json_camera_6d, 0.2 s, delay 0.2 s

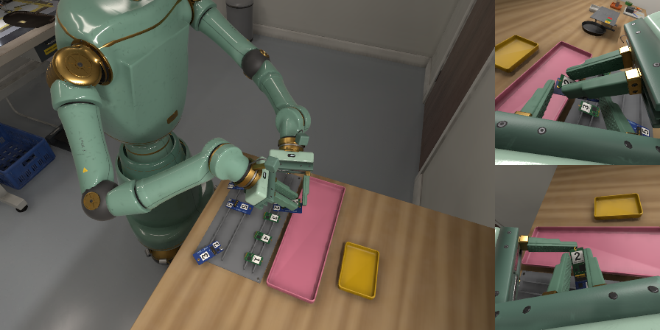R 107 86 787, 78 48 40, -11 74 -67, 21. L 101 86 806, -9 97 -25, -99 -8 7, 69. Camera 732, 0 -67 -74
{"right": {"position": [0.107, 0.086, 0.787], "rotation": [0.611, -0.478, -0.632, -0.112, 0.737, -0.666], "gripper": 0.021}, "left": {"position": [0.101, 0.086, 0.806], "rotation": [-0.052, -0.251, -0.967, -0.994, -0.076, 0.073], "gripper": 0.069}}

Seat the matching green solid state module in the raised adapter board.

{"right": {"position": [0.101, 0.089, 0.791], "rotation": [0.622, -0.471, -0.625, -0.111, 0.738, -0.666], "gripper": 0.010}, "left": {"position": [0.106, 0.084, 0.805], "rotation": [-0.051, -0.258, -0.965, -0.996, -0.061, 0.069], "gripper": 0.057}}
